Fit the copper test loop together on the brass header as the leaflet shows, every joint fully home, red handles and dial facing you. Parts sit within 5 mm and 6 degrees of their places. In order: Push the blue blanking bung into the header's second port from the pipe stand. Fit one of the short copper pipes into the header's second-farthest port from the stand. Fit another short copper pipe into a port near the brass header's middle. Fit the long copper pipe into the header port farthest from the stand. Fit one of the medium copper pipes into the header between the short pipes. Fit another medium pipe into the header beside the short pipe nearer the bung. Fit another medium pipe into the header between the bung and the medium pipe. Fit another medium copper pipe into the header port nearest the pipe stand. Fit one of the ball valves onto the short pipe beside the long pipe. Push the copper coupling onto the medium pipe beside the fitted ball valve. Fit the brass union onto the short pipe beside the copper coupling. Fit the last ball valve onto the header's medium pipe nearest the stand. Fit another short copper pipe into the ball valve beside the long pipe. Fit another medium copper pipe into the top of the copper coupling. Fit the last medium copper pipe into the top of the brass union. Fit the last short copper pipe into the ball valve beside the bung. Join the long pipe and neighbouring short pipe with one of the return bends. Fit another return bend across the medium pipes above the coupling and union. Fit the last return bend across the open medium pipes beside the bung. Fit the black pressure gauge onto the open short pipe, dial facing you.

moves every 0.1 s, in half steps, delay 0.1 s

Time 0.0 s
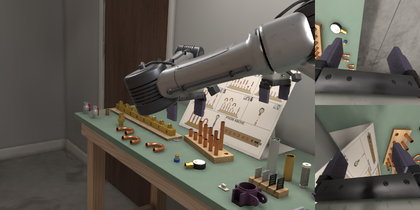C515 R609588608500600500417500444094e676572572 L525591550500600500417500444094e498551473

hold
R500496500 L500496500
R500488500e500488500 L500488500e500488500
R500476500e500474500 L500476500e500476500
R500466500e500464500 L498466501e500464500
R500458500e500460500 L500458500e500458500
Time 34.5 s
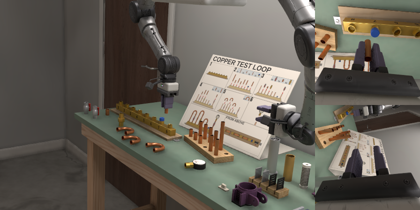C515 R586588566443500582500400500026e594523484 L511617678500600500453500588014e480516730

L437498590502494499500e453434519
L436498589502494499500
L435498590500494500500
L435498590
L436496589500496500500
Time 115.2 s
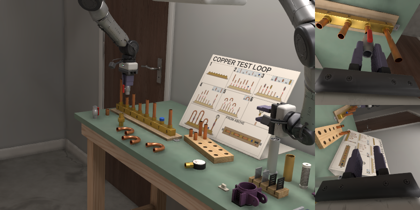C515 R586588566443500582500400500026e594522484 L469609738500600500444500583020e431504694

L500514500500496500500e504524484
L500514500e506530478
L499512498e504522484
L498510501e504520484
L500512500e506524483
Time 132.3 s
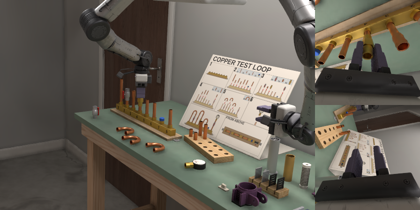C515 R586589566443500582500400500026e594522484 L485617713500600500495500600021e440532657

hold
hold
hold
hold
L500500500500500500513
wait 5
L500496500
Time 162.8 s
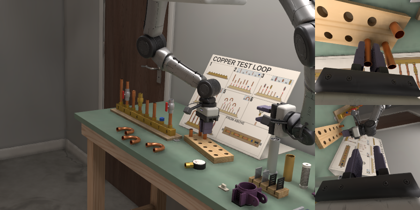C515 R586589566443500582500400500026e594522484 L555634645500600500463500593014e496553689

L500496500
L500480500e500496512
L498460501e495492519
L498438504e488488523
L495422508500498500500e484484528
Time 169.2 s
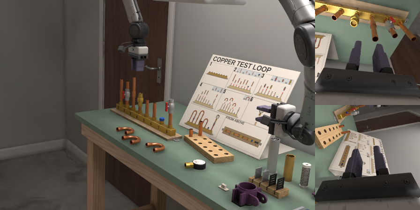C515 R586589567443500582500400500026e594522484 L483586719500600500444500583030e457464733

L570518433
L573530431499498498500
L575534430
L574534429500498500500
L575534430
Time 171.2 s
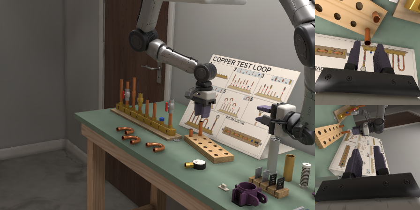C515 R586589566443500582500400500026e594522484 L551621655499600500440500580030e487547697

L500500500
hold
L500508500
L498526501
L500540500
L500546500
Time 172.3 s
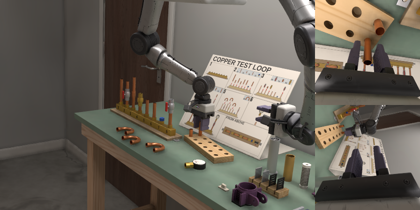C515 R586588566443500582500400500026e594522484 L551634655500600500440500580030e489550692

L500500500500500500470
L500500500
hold
hold
hold
hold
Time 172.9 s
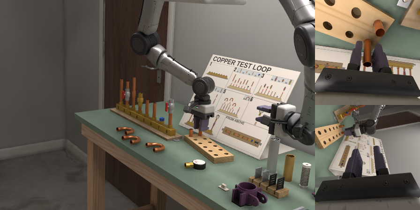C515 R586589566443500582500400500026e594522484 L551634655500600500440500580015e489550692

hold
hold
L500498500
L500482500e502496511
L501462502
L497442506
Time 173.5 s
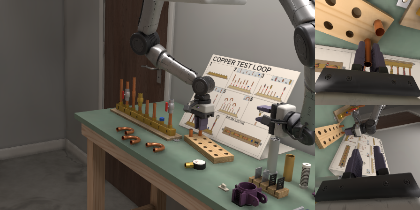C515 R586589566443500582500400500026e594522484 L551632655501600500440500580014e488549695

L489428509
L474426520
L460430535
L442442551501502502500e450444557
L429456561
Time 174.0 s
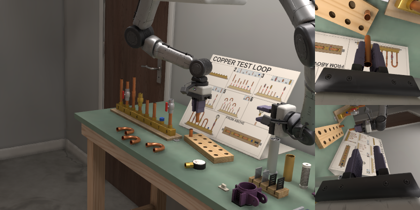C515 R586588566443500582500400500026e594522484 L544613661501600500440500580014e478539706

L424464568
L422470569500502500500
L422472569
L422470569
L422470569500502500500
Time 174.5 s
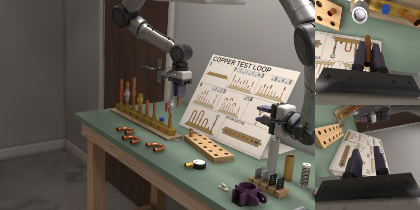C515 R586588566443500582500400500026e594522484 L523603680500600500442500581014e462515720

L420472568
L421472567500502500500
L422472569
L422472569498502501500
L422472569
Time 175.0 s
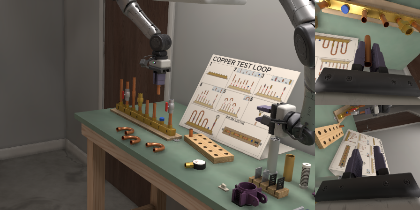C515 R586589566443500582500400500026e594522484 L501595699500600500443500582014e455486729

L428480563
L438492553
L460506535
L481516518
L491514505
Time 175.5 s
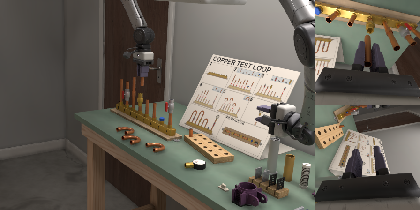C515 R586589567443500582500400500026e594522484 L486593712500600499443500582014e455474732

hold
hold
hold
L502514499
L503528501502500499500
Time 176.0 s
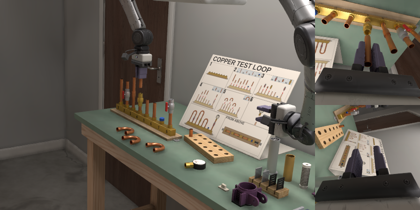C515 R586589567443500582500400500026e594522484 L485595713500600500443500582014e455475731

L500530500
L500526500
L500520500
L502516499
L500514500
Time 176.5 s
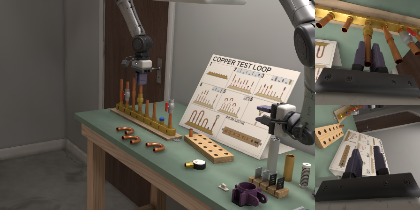C515 R586588566443500582500400500026e594522484 L485602713500600500443500582014e454482730

L500516500
L500516500
L498514501
hold
hold
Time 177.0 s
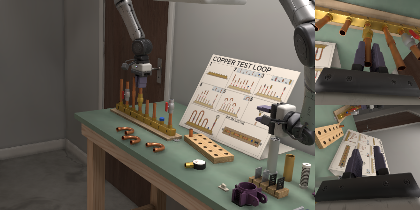C515 R586589566443500582500400500026e594522484 L485605713500600500443500582014e454485729

hold
L500500500
hold
hold
hold
L500500500
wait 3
L500500500500500500513
hold
hold
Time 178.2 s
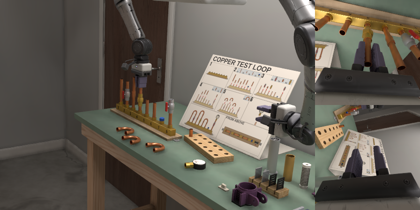C515 R586588566443500582500400500026e594522484 L485605713500600500443500582014e454485729

hold
hold
hold
L500496500
L500480500
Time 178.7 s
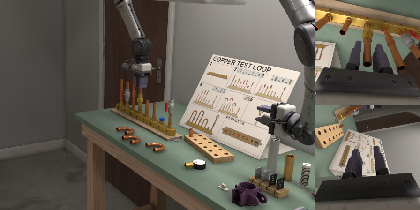C515 R586588566443500582500400500026e594522484 L485605713500600500443500582027e454485729

L500462500
L500446500
L505436497500500500503
L516434488
L532440476
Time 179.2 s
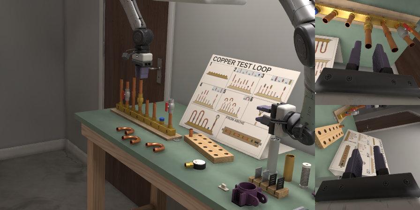C515 R586589566443500582500400500026e594522484 L487590712500600501443500582030e456471732

L551460461
L567480449500498500500
L577500438
L582514435
L580524432
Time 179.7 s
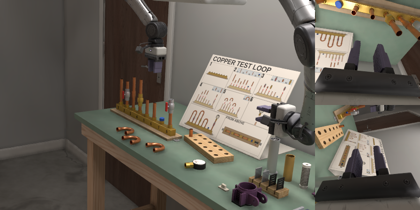C515 R586589566443500582500400500026e594522484 L505585697500600501443500582030e455483730

L578532431500498500500
L571542428
L567550428
L560556428500498500500
L552560427e539604444
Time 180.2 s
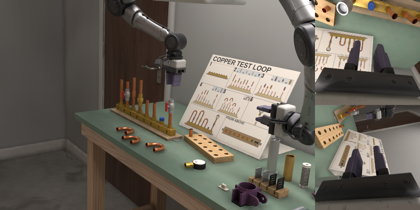C515 R586588566443500582500400500026e594522484 L524597678500600500441500581030e461518718

L546564429
L544568430499498498500
L542570429
L539570433
L537568441
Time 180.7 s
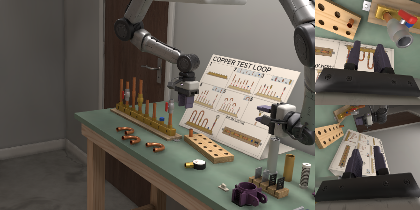C515 R586588566443500582500400500026e594522484 L536616658500600500440500580030e473541700

L530562452
L517548469e528526469
L506532487
L502516499
hold
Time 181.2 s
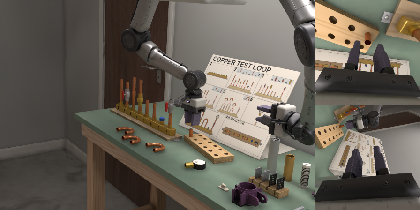C515 R586589566443500582500400500026e594522484 L541628651500600500440500580030e479547692

hold
hold
L500516500
L500532500
L499538498
L500538500
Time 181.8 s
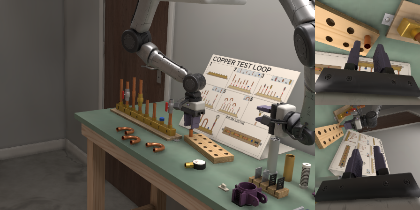C515 R586589566443500582500400500026e594522484 L541633651501600500440500580030e480549690

L500532500
L500524500
L500514500500498500500
hold
hold
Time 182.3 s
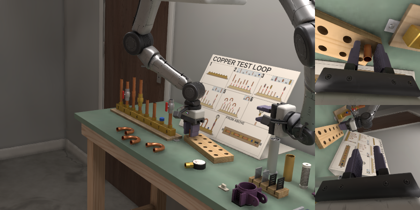C515 R586589566443500582500400500026e594522484 L541639651500600500440500580030e482550688

L500500500500500500470
hold
hold
hold
hold
hold
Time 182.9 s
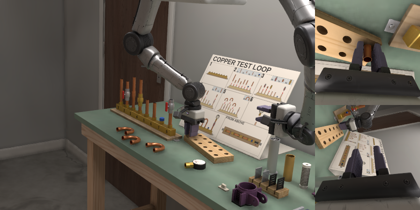C515 R586589566443500582500400500026e594522484 L541639651500600500440500580015e482550688

L500496500
L500478500
L498458501
L495436503e484484528
L491420505500502500500
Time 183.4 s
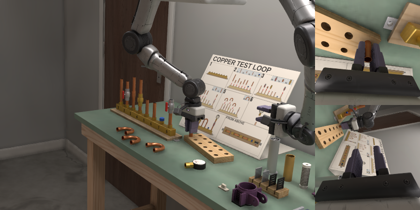C515 R586589566443500582500400500026e594522484 L540633651500600500440500580014e479548691

L481410511500504500500
L470406516
L458406523501502502500
L452410528501504502500
L447418532500504500500e457436553
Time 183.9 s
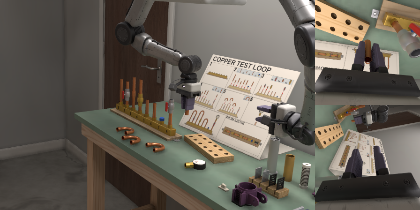C515 R586588566443500582500400500026e594522484 L533608655500600500442500581014e468537703

L444424531500504500500
L449440528
L459460522
L476486514
L488504507
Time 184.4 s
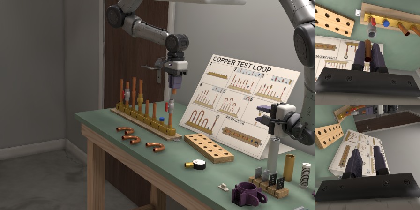C515 R586589566443500582500400500026e594522484 L520591662500600500444500583014e459522713

L495508503
L498504501
hold
hold
L502514499
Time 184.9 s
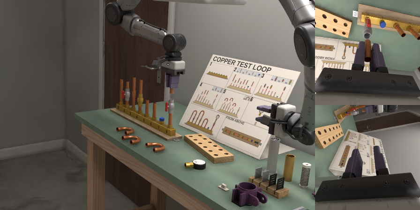C515 R586588566443500582500400500026e594522484 L519593663500600500444500583014e459522713

L502526499
L502526499
L500522500
L498518501
L500516500
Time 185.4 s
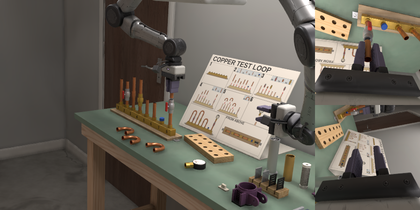C515 R586589566443500582500400500026e594522484 L519599663500600500444500583014e460524711

L500516500
L500516500
L500514500
L500514500
hold
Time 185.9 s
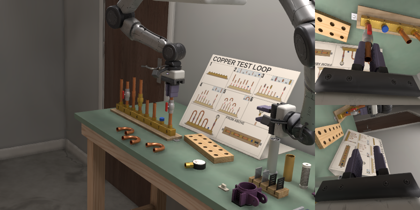C515 R586589566443500582500400500026e594522484 L519603663500600500444500583014e460525710

hold
hold
L500500500
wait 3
L500500500500500500513
hold
hold
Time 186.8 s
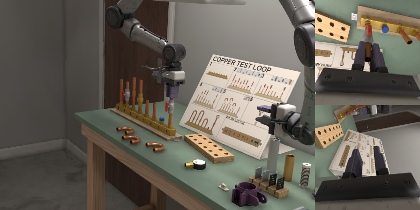C515 R586589566443500582500400500026e594522484 L519603663500600500444500583014e460525710

hold
hold
hold
hold
hold
L500482500
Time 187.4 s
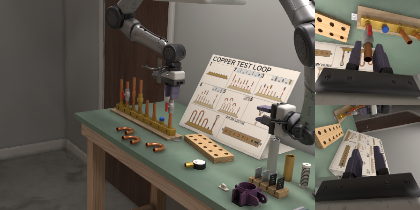C515 R586588566443500582500400500026e594522484 L519603663500600500444500583027e460525710

L498462501500502500500
L496446500500510500500
L491440501500522500540
L479456503500542500540
L466480506500558500540
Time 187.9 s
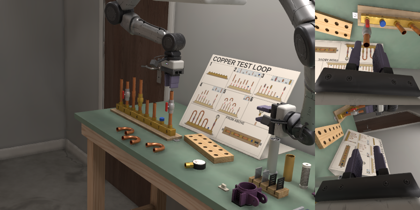C515 R586588566443500582500400500026e594522484 L517590663500600500460500591028e458519715

L460502507500564500540
L460520507500564500540
L462530506500566500540
L464532505500566500539
L466532506500564500500
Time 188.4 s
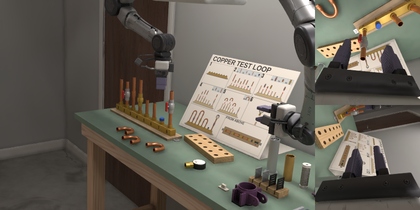C515 R586589566443500582500400500026e594522484 L506595665501600500521500598073e457512719

L466534506501564502500
L466534506501566502500
L466534506500566500500
L465532507498564501500e510496508
L466534506498564501500e511500507
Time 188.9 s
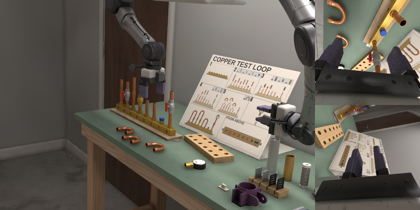C515 R586588566443500582500400500026e594522484 L496605667500600500574500567094e458511721

L468534505500566500500e508502505
L465534504500566500500
L466534506500564500500
L467534508500564500500
L466532506500564500500
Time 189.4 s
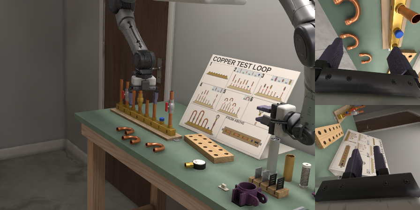C515 R586589566443500582500400500026e594522484 L487614668500600500599500510094e460512721

L466532506500566500500
L466534506500566500500
L466536506500564500500
L468534505500564500500
L468536505500564500500
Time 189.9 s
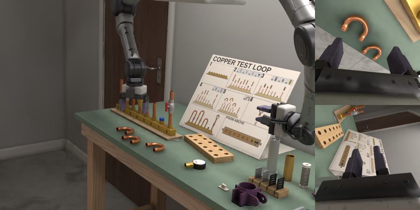C515 R586589566443500582500400500026e594522484 L478624670500600500586500450094e463515721

L466542506500560500500e520524495
L468546505500550500500
L477542504500530500500
L487532501
L496516500
